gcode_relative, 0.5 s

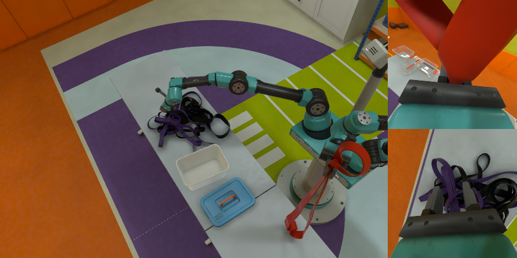R 720 -790 197, 26 -46 -85, -88 -47 -1, 42. L 561 226 761, 90 44 -4, 44 -90 0, 11. Camera 1119 397 1805, -24 -49 -84, -82 57 -10

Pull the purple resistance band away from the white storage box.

T2 G91 G1 X0.0 Y0.0 Z0.0 A0.0 B0.0 C0.0 S6.7
